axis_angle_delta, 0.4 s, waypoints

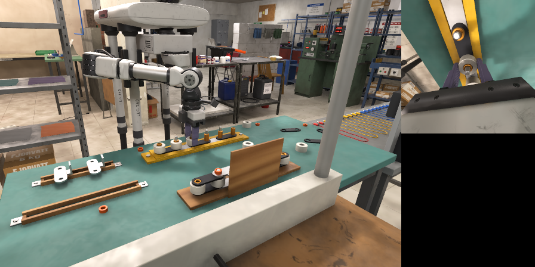R 565 -124 37, 0 0 -100, 100 -9 0, 39. Base. Camera 1245 -577 399, -75 54 -38, 58 81 2

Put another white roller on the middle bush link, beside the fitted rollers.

gripper: 5.5
base: 0.0 0.0 0.0
